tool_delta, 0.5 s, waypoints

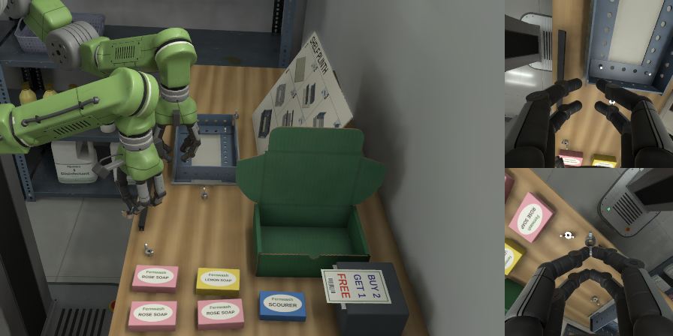R -176 697 772, 1 100 0, -71 1 70, 0, tips 19 -3 146, 18 9 146, -18 6 145, -18 -4 146. L -131 700 956, -1 100 1, 99 1 17, 18, tips 18 17 146, 18 -17 147, -18 -18 146, -18 17 146. Base. Camera 791, 4 61 79, 100 -6 0

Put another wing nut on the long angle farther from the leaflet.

R500500500500500500500t500526483i500461473m500465474r500537472 L415557530500499500501i500500500m500499500r500500500 B500499500
